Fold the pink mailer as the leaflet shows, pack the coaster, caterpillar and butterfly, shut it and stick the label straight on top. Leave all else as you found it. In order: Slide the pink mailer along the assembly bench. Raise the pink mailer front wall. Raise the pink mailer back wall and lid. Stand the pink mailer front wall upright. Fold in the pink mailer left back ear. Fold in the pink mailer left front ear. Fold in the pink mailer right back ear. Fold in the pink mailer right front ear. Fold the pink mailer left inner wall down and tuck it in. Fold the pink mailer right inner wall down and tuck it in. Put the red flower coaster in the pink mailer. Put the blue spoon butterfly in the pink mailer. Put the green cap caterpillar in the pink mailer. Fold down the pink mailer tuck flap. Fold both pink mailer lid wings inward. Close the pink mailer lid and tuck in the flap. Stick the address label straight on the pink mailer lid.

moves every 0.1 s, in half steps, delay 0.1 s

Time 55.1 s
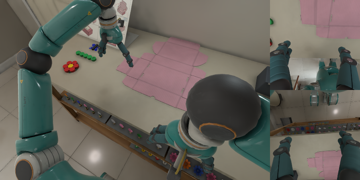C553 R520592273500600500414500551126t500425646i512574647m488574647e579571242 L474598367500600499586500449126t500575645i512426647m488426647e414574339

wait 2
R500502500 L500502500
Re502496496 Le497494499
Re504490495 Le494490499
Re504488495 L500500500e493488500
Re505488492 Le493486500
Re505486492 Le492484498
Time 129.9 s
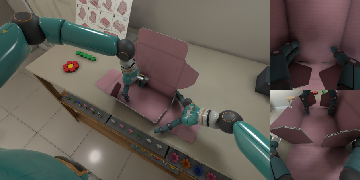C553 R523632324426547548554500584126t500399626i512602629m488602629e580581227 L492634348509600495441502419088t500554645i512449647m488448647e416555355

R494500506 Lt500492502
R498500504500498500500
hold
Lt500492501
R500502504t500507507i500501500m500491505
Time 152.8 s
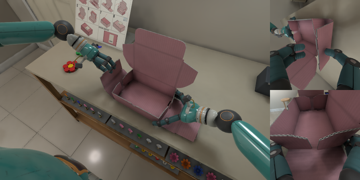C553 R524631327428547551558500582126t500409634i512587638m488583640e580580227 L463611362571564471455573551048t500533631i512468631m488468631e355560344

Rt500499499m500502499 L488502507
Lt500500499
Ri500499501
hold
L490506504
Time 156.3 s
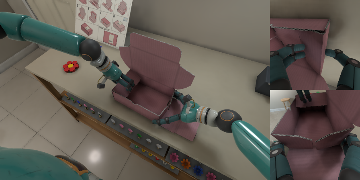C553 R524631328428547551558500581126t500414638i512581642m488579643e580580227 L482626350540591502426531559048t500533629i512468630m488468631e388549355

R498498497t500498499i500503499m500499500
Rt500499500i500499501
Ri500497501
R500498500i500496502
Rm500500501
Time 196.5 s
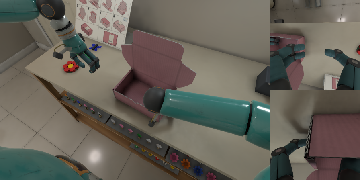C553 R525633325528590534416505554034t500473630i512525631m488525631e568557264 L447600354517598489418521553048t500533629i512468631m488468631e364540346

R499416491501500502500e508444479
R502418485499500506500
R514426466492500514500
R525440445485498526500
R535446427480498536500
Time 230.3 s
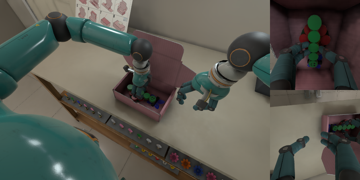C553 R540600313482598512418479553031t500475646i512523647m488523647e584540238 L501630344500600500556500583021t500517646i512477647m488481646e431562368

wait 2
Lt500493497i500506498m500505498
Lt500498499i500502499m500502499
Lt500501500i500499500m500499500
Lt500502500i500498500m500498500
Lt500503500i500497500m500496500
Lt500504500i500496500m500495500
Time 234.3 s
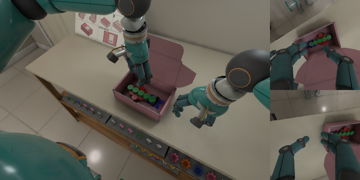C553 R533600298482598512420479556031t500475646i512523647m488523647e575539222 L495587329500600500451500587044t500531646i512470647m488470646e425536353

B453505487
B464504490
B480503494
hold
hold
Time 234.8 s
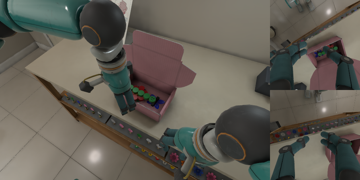C553 R521599275483598513422479559031t500475646i512523647m488523647e560539198 L484587308500600501455499589044t500531646i512470647m488470646e416536336

hold
hold
hold
hold
hold
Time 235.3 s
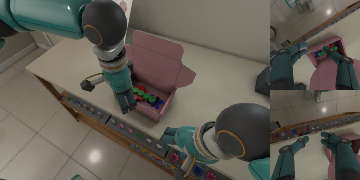C553 R522600277483598513422479559031t500475646i512523647m488523647e560539199 L485587309500600501455499589044t500531646i512470647m488470646e416536336

R503508547503498498500 L508490516500476496500t500498500i500502500m500502500
R504514594507496493500 L513478529499454491500t500496499i500503500
R505518615506494491500 L514474538500444488500t500498500i500502500
R505518615507494493500e487516597 L516474537500444488500
R506518612509496492500e481512591 L517474534500444488500
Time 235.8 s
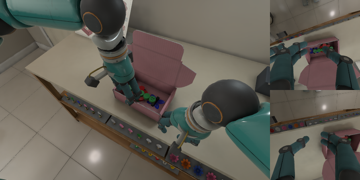C553 R523602293486598516420480556031t500475646i512523647m488524647e560542214 L487584314505600501432503574040t500528645i512472647m488472646e414534337

R505522607511496491500e475514588 L516474533500444488500
R503542597507496493500 L515474535498444489500
R503558578 L516474537498446489500
R503544543503500498500 L517476534500446488500
R501516513 L516474533500444488500e496480493
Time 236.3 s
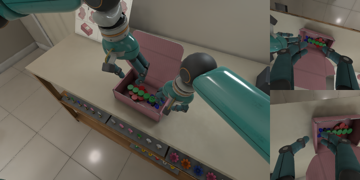C553 R523613321491597521417481552031t500475646i512523647m488524647e553550237 L493576325514599506404512524040t500529646i512472647m488472646e412530336

L516472533500444488500
L517474534500444488500
L517474534500444488500
L517476534500446488500
L517476534500446488500
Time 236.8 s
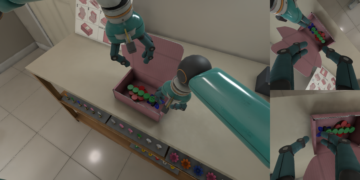C553 R524614322492597522417481552031t500475646i512523647m488524647e554550237 L497570334519597513405522477040t500529646i512472647m488472646e413526334

L517476534500444488500e515482486
L517474534500444488500e517478482
L519474535500446488500
L522480540499452491500
L528484549500458493500
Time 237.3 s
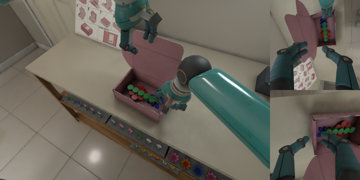C553 R524614321492597522417481552031t500475646i512523647m488524647e554550237 L501563344519595523431530434040t500529646i512472647m488472646e417522330

L537496560501474494500
L545506569501490497500
L537510557
L519506526
hold
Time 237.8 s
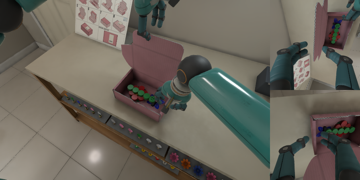C553 R524614322492597522417481552031t500475646i512523647m488524647e554550237 L511562360517595526448532421040t500529646i512472647m488472646e432526322

L498498501
hold
hold
hold
R503500501
hold
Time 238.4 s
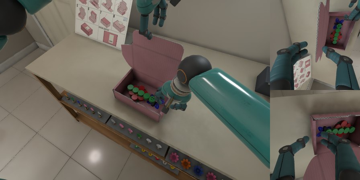C553 R524614321491597522417481552031t500475646i512523647m488524647e554550237 L511562360518595527448532421040t500529646i512472647m488472646e432526323

hold
hold
R500524500 L500520500498500501500
R500548500 L501540502
R502558499 L502550503497500502500
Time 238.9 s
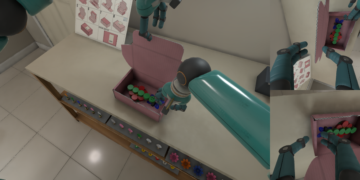C553 R524617321491597522417481552031t500475646i512523647m488524647e554551237 L511565360517595526448532421040t500529646i512472647m488472646e432527323

R500552500e499518506 L501546502
R500534500 L502528499498500501500
hold
L501500497
hold
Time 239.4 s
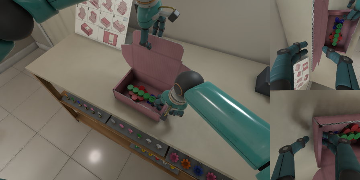C553 R524626322491597522417481552031t500475646i512523647m488524647e554555238 L512573360516595525448530420040t500529646i512472647m488472646e431531326

Rt500504500i500495500m500495500 L500500500t500495500i500504500m500504500
Rt500505500i500494500m500494500 Li500505500m500505500
Rt500505500 Lt500494500i500505500
Rt500505500i500494500m500494500 Lt500494500i500505500m500505500
Rt500505500i500494500m500494500 Lt500494500i500505500m500505500
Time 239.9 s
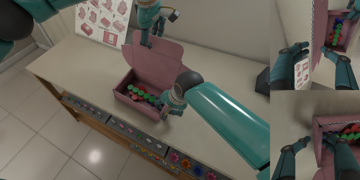C553 R524626322491597522417481552021t500480646i512518647m488518647e554555238 L512573360516595525448530420030t500523646i512476647m488476646e431531326

Rt500505500i500494500m500494500 Lt500494500i500505500
Rt500505500i500494499m500494499 Lt500494500i500505500m500505500
Rt500505500i500494499m500494499 Lt500495500i500505500m500505500
Rt500505500i500494500m500494500 Lt500495500i500505500
Rt500501500i500499500m500499500 Lt500495500i500505500m500505500
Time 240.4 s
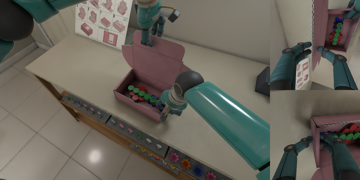C553 R524626322491597522417481552007t500487646i512511647m488511647e554555238 L512573360517595525448530420013t500514646i512484647m488484646e431531326

Rt500510496i500493497m500493497 Lt500495500i500505500m500505500
Rt500519490i500486493m500486493 Lt500495500i500505500m500505500
Rt500525486i500481490m500481490 Lt500495500i500505500m500505500
Rt500523487 Lt500495500i500505500m500505500
Rt500523487i500481491m500480491 Lt500499500i500501500m500505500
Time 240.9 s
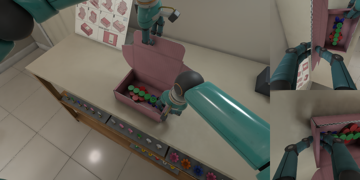C553 R524626322492597522417481552003t500489645i512510646m488510646e554555238 L512573360516595525448530420002t500508646i512490647m488490647e431531326

Lt500495497i500504498m500503498
Lt500485492i500512494m500510495
Lt500477486i500518491m500516491
Lt500475485i500519490m500518491
Li500519491
L500498500503500498500t500477486e492492503
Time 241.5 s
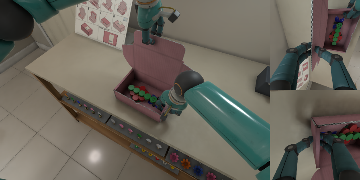C553 R524626322492597522417481552003t500489645i512510646m488510646e554555238 L512573360516595525448530420000t500506645i512491646m488491646e432532326

L497498495514500492500e464482518
L491500489526500484500
L486502485531500478500
L486506481538500474500
L486508478543500471500
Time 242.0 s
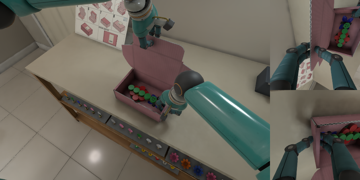C553 R524626322492597522417481552003t500489645i512510646m488510646e554555238 L510573358528586543453551428000t500505644i512491647m488491646e421528331

L486512478545500470500
L486514478547500469500t500479488i500521490m500520490
L487518480547500469500e493510507
L489520483547500469500e506520506
L491524485547500469500t500480489i500523488m500522489e519530505
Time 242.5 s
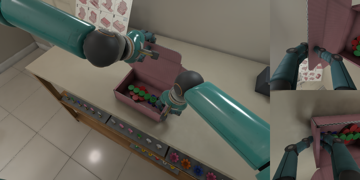C553 R524626322492597522417481552003t500489645i512510646m488510647e554555238 L507575353548549573473587459000t500504644i512489648m488489647e411527335

L492528486547500469500
L494530490548498471500
L495530491544498473500
L497522495529500482500e531536497
L500514500
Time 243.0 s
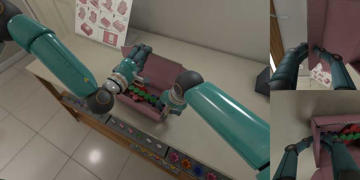C553 R524626322492597522417481552003t500489645i512510646m488510647e554555238 L505579350555503584499600498000t500504643i512489648m488489647e419538336

Lt500482490i500524487m500523488
hold
L503508501t500484492i500520489m500520490
L501516494t500488494i500518491m500517491
L499526487498502501500t500491496i500516493m500515493
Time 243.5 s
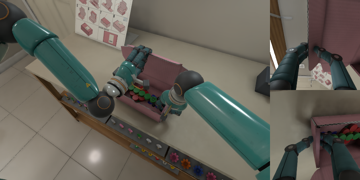C553 R524626322492597522417481552003t500489645i512510646m488510646e554556238 L505580349555500583500600500000t500504644i512489647m488489647e421540335

L497532483497502502500t500493497i500514493m500513493
L494534487494500506500t500494498i500512495m500512495
L496532490491500508500t500494498i500512495m500511495
L499528494491498508500i500510496
L501520497t500494497m500509496
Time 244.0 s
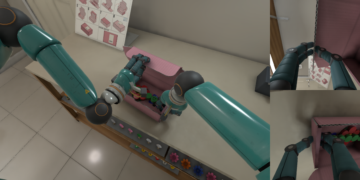C553 R524626321492597522417481552003t500489645i512510647m488509646e554556238 L503586346556505583498600496000t500506645i512491646m488490646e421543336

Li500509496
hold
Li500508497m500508497
L503508501499500503500t500495498i500506498m500506498
Ri500480490 L506514501499506503500t500498499i500502499m500502499
L508520502499510503500t500501500i500499500m500499500e495502503
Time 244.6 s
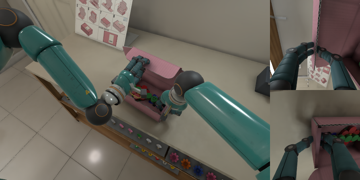C553 R524626321492597522417481552003t500489645i512510647m488509646e554556238 L503587345556506582497600495000t500507646i512491646m488490646e421544336

L508524505496506505500t500502500i500498500m500498500e498500501
L508524505493502507500t500504500i500498500m500498500
L508526505491500508500t500505500i500498499m500498499
L507526507492500510500t500514500i500491499m500490499
L508524509492500510500t500516500i500486499m500485499
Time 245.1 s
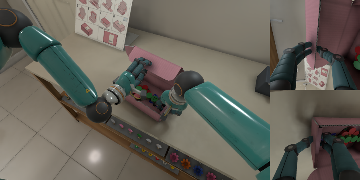C553 R524626321492597522417481552003t500489645i512510647m488508646e554556238 L505593347560513579493599490015t500513646i512481647m488481647e420544337

L508522509489500509500i500487499m500486499
L508520509487500510500i500492499m500490499
L507518507487500510500
L507520507i500502499m500501499
L507522507i500506499m500504499e508506497
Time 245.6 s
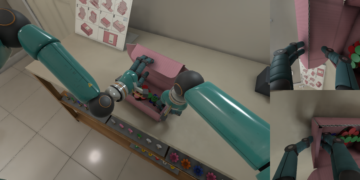C553 R524626322492597522417481552003t500489645i512510647m488508646e554555238 L506597348559523577487597481046t500526646i512463646m488463646e418545338

L504518507499498506500i500509499m500507500
Li500511499m500508500
Li500512499m500509500
L501506502i500512499m500509500
Li500512499m500509500
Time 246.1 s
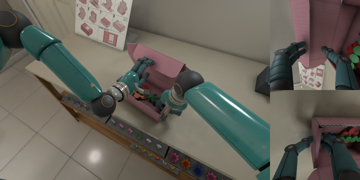C553 R524626322492597522417481552003t500489645i512510647m488508646e554556238 L507599349558524578486597481041t500526646i512468646m488468646e419545337

Li500511499
Li500510499m500506499
hold
Rt500515493i500486494m500488495 L493500497t500501500i500505499m500501500
Rt500504499i500497499m500497499 L474480476498500501500i500504499m500498500
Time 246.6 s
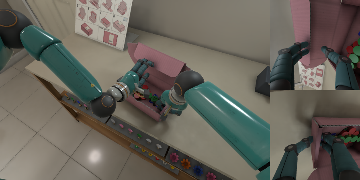C553 R524626322492597522417481552003t500489645i512510647m488509646e554556238 L506599348558524578486597481034t500526646i512475646m488476646e419545337

Rt500499500i500501500m500501500 L452462464493500500500i500503499m500497501e469468507
Rt500498500i500502500m500502500e500502500 L438456475483502499500t500501500i500501500m500498501e438456515
Rt500497500i500503500m500503500 L430458496469504496500i500499500e400454522
Rt500495499i500506499m500507499 L424460518454506493500i500497501e357458523
R499490498t500485499i500515499m500516499 L422464534444508492500e330464511
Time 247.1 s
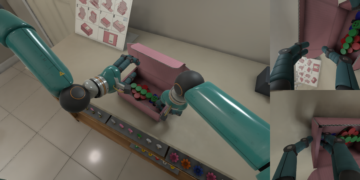C553 R524626322491597522417481552010t500485645i512513647m488512647e554556238 L491589343561536571488593464036t500527646i512476646m488473647e405536340

R498454497t500487500i500513500m500514500 L429472544440508495500i500498501e328474496
R498422497500502500500t500491500i500509500 L443476552442508494500e355482482
R501428494499506506500 L463486558445508491500i500499500
R506444494499512510500 L478494563448508492500
R510462494500518512500 L489502563454508493500
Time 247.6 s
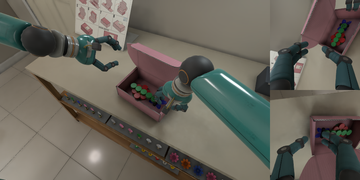C553 R524612320490597522419479555036t500472645i512526647m488526646e554550236 L476584356569561540489562423037t500528646i512474647m488473647e366530339

R515474493501522513500 L499502564461506494500
R516482492499524514500t500500501 L504506563464504494500e505528511
R519486493499526517500 L508510566464504494500e513552520
R519486493501532521500 L508516575459506495500e530574529
R523486491502536522500 L512516577455508492500e547576530
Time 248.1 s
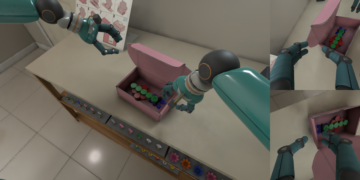C553 R528606319481595526437469571037t500472646i512526646m488526647e556548231 L477585374574567513488531406037t500528646i512474647m488473647e363536340

R527484490501540525500 L508510554467506492500e542552519
R529482489501544528500 L504502521e519520507
R529480489502546529500 L499498503497500499500
R528480492502548529500 L499500498500500500500
R526484496500548531500
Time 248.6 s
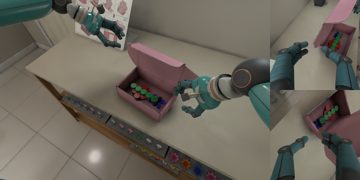C553 R536600316470587538485456589037t500472646i512526646m488526647e560548218 L478587382576565497485512402037t500528646i512474647m488473647e370547344

R525482499502546529500
R526482500502546529500e506492468
R525480503502548529500
R523482507502548529500
R521482511502548529500
